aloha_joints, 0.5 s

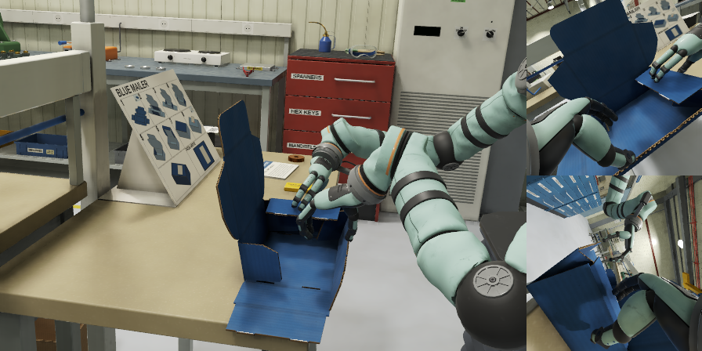R joints 32 41 -24 99 106 -58 -57, 519 -114 872, 42 38 -82, -1 91 41, 61, tips 13 3 104, 17 76 105, 3 76 105. L joints 45 40 -44 125 59 -99 106, 454 59 892, 0 -33 -95, -100 2 -1, 53, tips 12 -7 104, 18 -72 105, 3 -72 105. Torso joints 230. Base. Camera 427 947 1255, 15 -94 -29, -98 -17 4
[0.782, 0.693, -0.769, 2.177, 1.023, -1.727, 1.850, 0.65, 0.012, -0.007, 0.104, 0.018, -0.072, 0.105, 0.003, -0.072, 0.105, 0.565, 0.712, -0.415, 1.720, 1.852, -1.011, -0.994, 0.75, 0.013, 0.003, 0.104, 0.017, 0.076, 0.105, 0.003, 0.076, 0.105, 0.230, 0.000, 0.000, 0.000]

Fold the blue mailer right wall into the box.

[0.546, 0.765, -0.534, 2.088, 0.939, -1.205, 1.773, 0.65, 0.013, -0.007, 0.104, 0.018, -0.071, 0.105, 0.003, -0.072, 0.105, 0.573, 0.709, -0.429, 1.707, 1.830, -1.012, -0.984, 0.56, 0.013, 0.003, 0.104, 0.020, 0.065, 0.106, 0.003, 0.076, 0.105, 0.230, 0.000, 0.000, 0.000]
